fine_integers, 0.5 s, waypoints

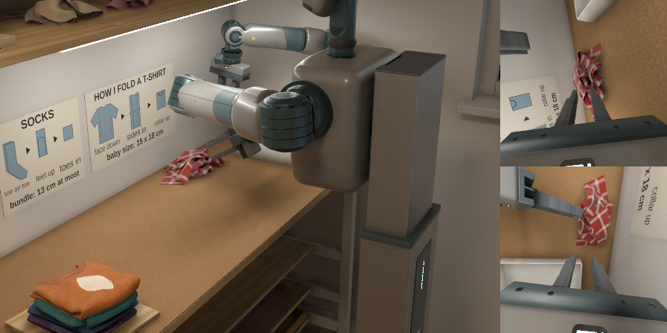R 615 -401 184, 12 -1 -99, 99 -9 12, 37. L 593 -282 85, 85 -10 -52, -52 1 -85, 30. Base. Camera -571 1520 892, 46 -81 -37, -87 -49 -1
61511,-40083,18416,22561,20513,1323,3675,59343,-28210,8487,-15656,16808,-9881,2974,0,0,0

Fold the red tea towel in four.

61488,-40098,18134,21653,21341,1506,3675,59841,-29820,7249,-14560,16764,-10287,2974,-7,21,-1
